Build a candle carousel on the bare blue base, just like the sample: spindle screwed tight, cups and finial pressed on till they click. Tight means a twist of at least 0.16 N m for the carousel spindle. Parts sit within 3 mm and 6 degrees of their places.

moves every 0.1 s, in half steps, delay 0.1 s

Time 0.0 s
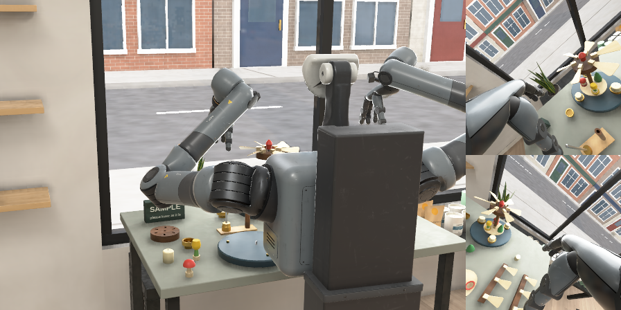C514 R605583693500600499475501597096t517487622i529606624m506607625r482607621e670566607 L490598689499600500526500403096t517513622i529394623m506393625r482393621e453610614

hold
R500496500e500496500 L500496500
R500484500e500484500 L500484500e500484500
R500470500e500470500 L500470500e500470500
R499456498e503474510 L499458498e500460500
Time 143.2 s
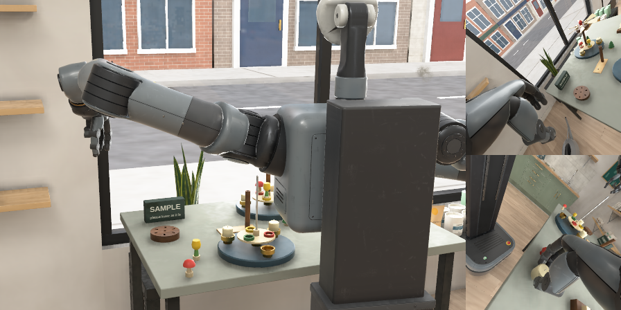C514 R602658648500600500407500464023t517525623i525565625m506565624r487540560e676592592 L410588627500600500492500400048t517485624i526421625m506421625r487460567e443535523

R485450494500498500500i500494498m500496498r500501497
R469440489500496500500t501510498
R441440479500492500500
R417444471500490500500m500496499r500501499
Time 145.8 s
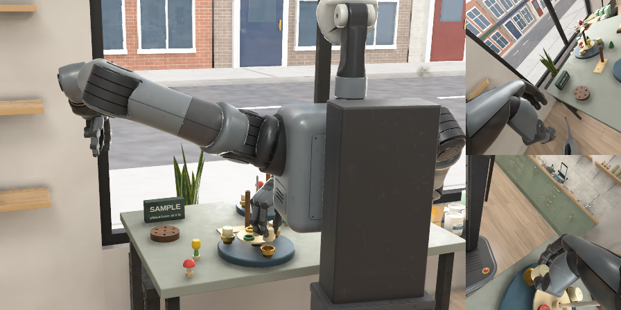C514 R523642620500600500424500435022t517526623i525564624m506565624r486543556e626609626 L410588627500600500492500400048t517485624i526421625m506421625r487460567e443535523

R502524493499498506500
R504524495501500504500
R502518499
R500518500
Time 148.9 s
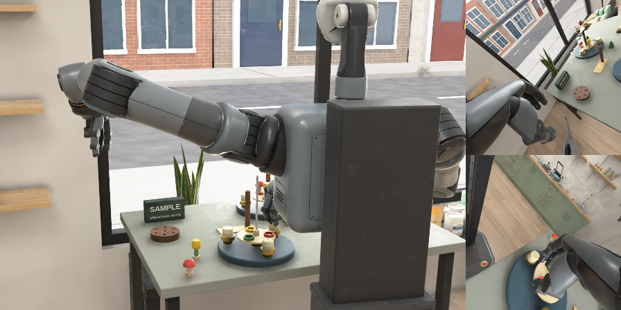C514 R534639637494600503420498440034t517522623i526572625m506572625r487540567e637605625 L410588626500600500492500400048t517485624i526421625m506421625r487460567e443535522

R535502614508518504500
R523498616510518503500 L499500498
R515496617510518503500 L499500498
R510496618510518503500
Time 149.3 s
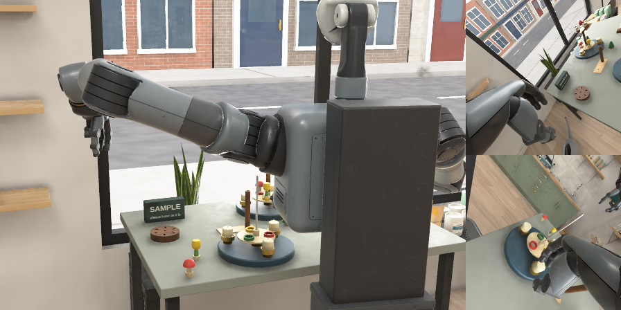C514 R540639662493599510413499451034t517522623i526572625m506572625r487540567e638602627 L410588626500600500492500400048t517485624i526421625m506421625r487460567e443535522

R508502615510518503500
R505512612510516503500
R505522595507512502500
R504534570507508502500
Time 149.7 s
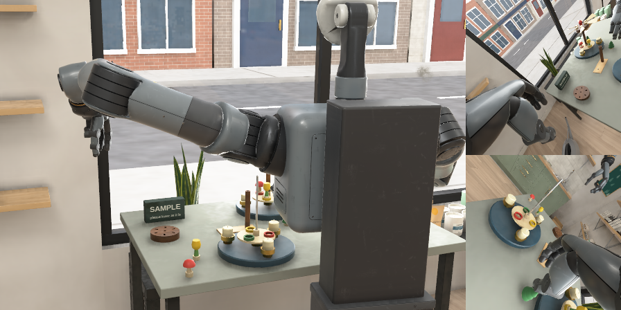C514 R541641686493598517408499462034t517522623i526572625m506572625r487540567e631599631 L410588627500600500492500400048t517485624i526421625m506421625r487460567e443535522

R502534542
R501526517503502500500
R499516506
R500510500
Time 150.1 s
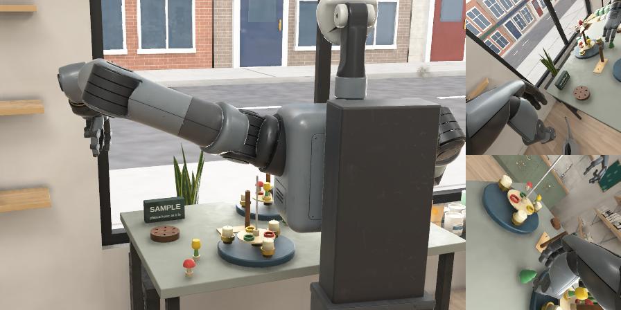C514 R542647692492598519407500464034t517522623i526572625m506572625r487540567e628600632 L410588626500600500492500400048t517485624i526421625m506421625r487460567e443535522

R500504500
R500502500
hold
R499500498500502500500
hold
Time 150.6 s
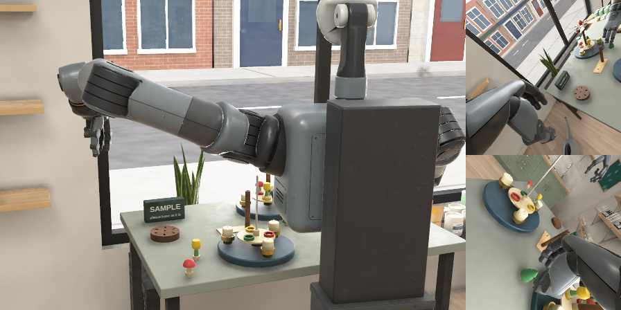C514 R541647692492598519407500464034t517522623i526572625m506572625r487540567e628600631 L410588627500600500492500400048t517485624i526421625m506421625r487460567e443535522

hold
R500504500t500499500m500499500
R500518500t500504500i500495500m500495500
R500532500
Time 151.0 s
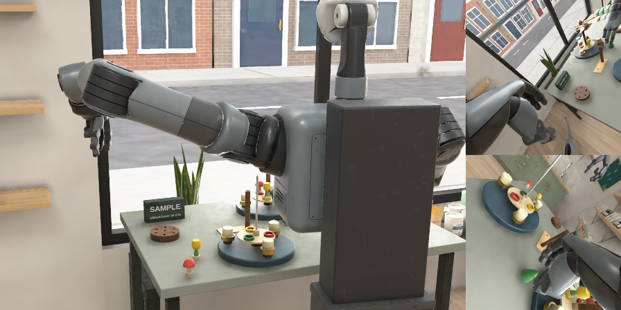C514 R541648692493598519407500464034t517521623i526572625m506572625r487540567e627601631 L410588626500600500492500400048t517485624i526421625m506421625r487460567e443535522

R500534500i500495500m500495500
R500528500t500503500i500495500m500495500
R500520500t500503500i500495500m500495500
R500512500t500503500i500495500m500495500
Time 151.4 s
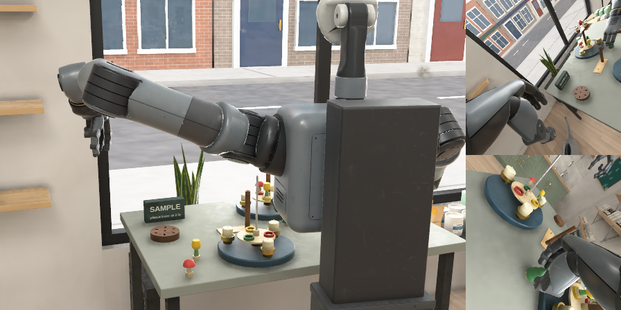C514 R541655692493598519407500464023t517526623i525565625m506565625r487540567e626603630 L410588627500600500492500400048t517485624i526421625m506421625r487460567e443535522

Rt500503500i500495500m500495500
Rt500503500i500495500m500495500
Rt500504500i499495500m500495500
Rt500499500i500499500m500495500
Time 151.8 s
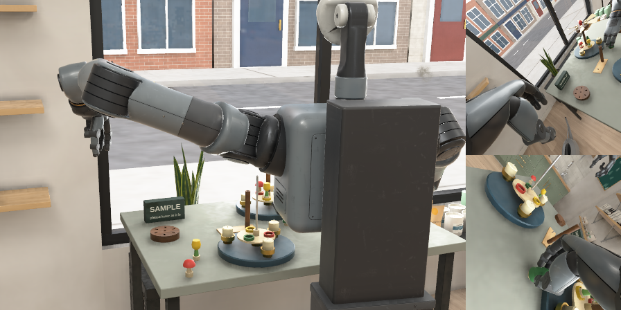C514 R541656692493598519407500464014t517529623i525560625m506559625r487540567e626603630 L410588626500600500492500400048t517485624i526421625m506421625r487460567e443535522

Rt500502499i500498499m500499499
Rt501506498i500497498m500498498r500500499
Rt501508498i500496499r500500497
R503500500m500498499 L501500502
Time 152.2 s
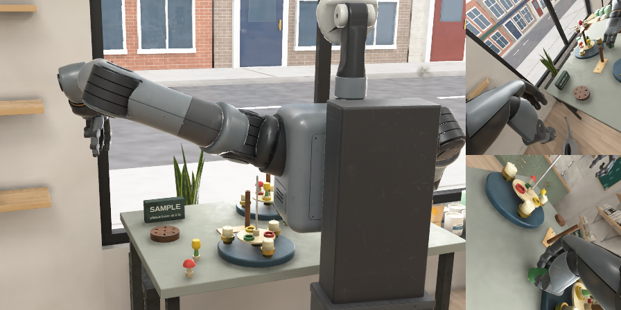C514 R541656692493598519407500464013t517529623i525558624m506558624r487540566e626603630 L410588626500600500492500400048t517485624i526421625m506421625r487460567e443535522

R502500499r500500497 L500500500
Rm500497499r500500497
Rt500506499r500500497
Rr500500497
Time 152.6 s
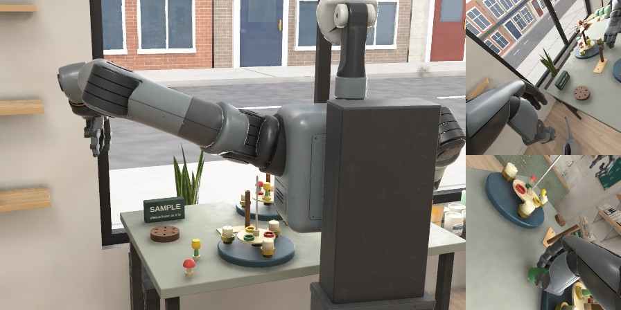C514 R541656692492598519407500464012t517530623i525558625m506558624r487540562e626603630 L410588626500600500492500400048t517485624i526421625m506421625r487460567e443535523

R500494500t501507499i500496499r500500497
R500478500t501508498i500496498m500496498
R494456495500502500500r500501498
R482436483500506500500t501509498i500495499m500494498r500501498
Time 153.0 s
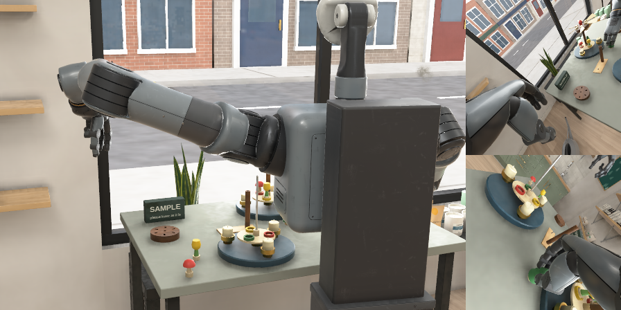C514 R541652692493598519406500465010t517531623i524557624m506558624r487540559e627602631 L410588627500600500492500400048t517485624i526421625m506421625r487460567e443535523

R467422467500510500500
R452416451500514500500r500501499
R438418442500518500500
R428424436500522500500r500501499
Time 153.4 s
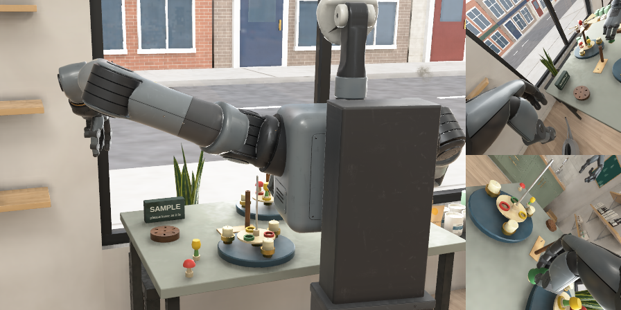C514 R533636684494598520404500473009t517531623i524556625m506557625r487542557e628600632 L410588627500600500492500400048t517485624i526421625m506421625r487460567e443535523

R423432436500524500500
R420438435500524500500
R416444431500524500500
R414452427498524501500
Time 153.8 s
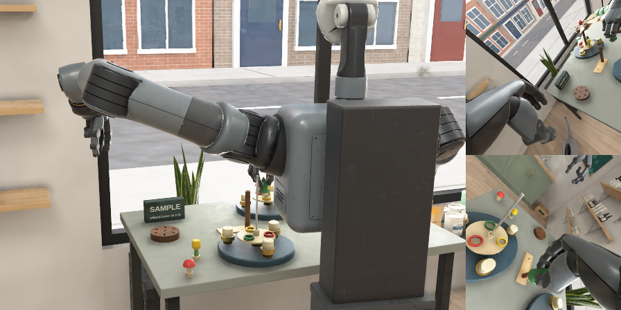C514 R516621670498598521400500490009t517531623i524556625m506557625r486543556e619598634 L410588627500600500492500400048t517485624i526421625m506421625r487460567e443535523

R414462425498522501500
R415472422500518500500
R428486422500514500500
R450504425500510500500
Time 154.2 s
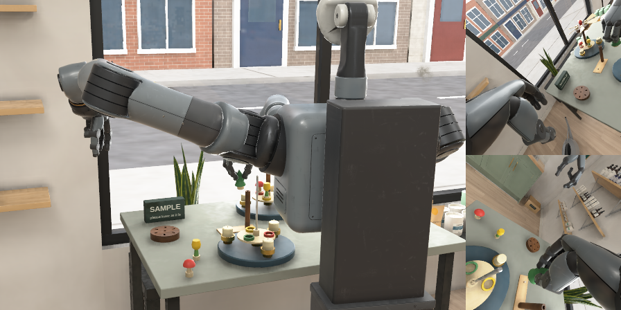C514 R498614653502598521400500505009t517531623i524556625m506557625r486543556e604597635 L410588627500600500492500400048t517485624i526421625m506421625r487460567e443535523

R479522430500506500500
R510536437 L503498500
R539548445
R561560455
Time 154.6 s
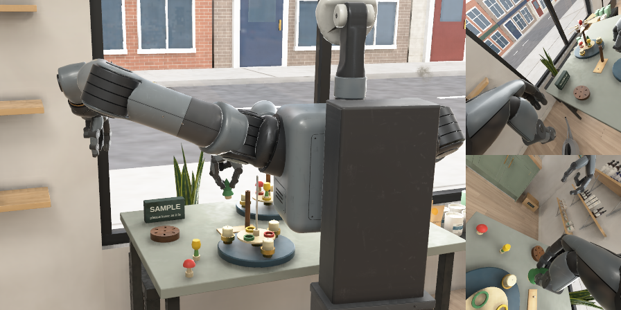C514 R496619638502598521400500509009t517531623i524556625m506557625r486543556e605603632 L410588626500600500492500400048t517485624i526421625m506421625r487460567e443535523

R566564464
R557558476500500500500t500509497m500494497
R537546486
R518532494
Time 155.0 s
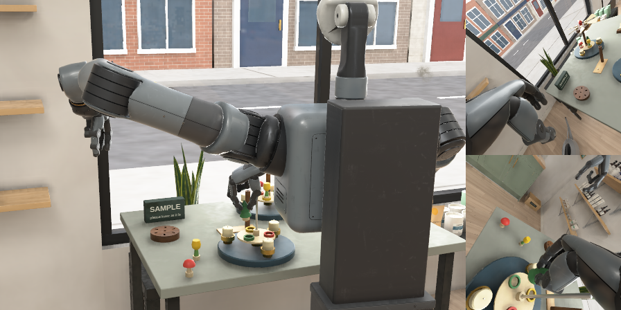C514 R509632632502598521400500509009t517531623i524556625m506557625r486543556e618610626 L410588627500600500492500400048t517485624i526421625m506421625r487460567e443535523

R507518500
R503510500
hold
R500502500
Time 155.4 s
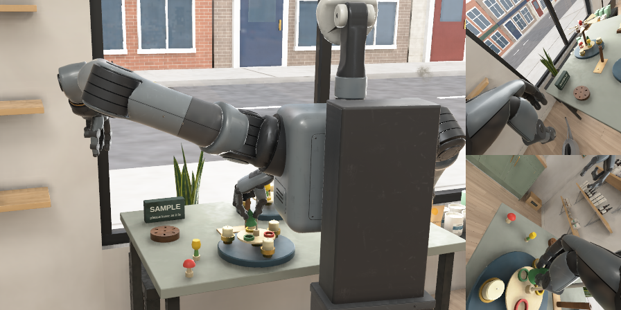C514 R510636631502598520400500509009t517531623i524556625m506557625r486543556e620611625 L410588627500600500492500400048t517485624i526421625m506421625r487460567e443535523

hold
hold
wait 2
R496510495496500505500
R494518492493500510500
